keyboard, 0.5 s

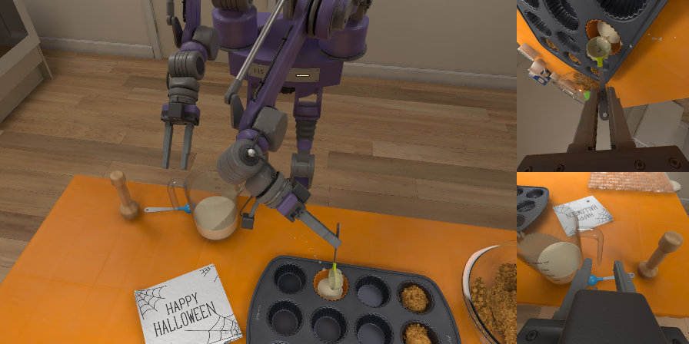R -194 630 628, -9 58 -81, -99 5 15, 32. L 144 640 430, 75 57 -32, -7 56 83, 12. Camera 756, 0 72 69, 100 0 0

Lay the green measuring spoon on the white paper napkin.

R> a8 r47 w46 L> x3
